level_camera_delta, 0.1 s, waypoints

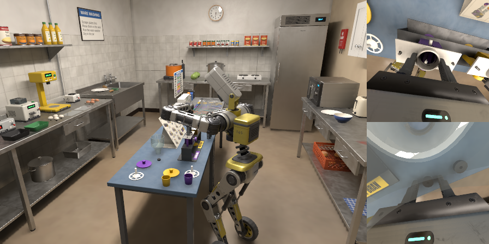R 227 855 2100, 1 100 0, 48 -1 88, 50. L 33 678 1757, 0 100 0, 24 0 97, 56. Base. Camera 875, -1 32 95, 100 2 0

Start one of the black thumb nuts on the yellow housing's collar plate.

R500503500500499500500 L501504501500499500490 B500500500
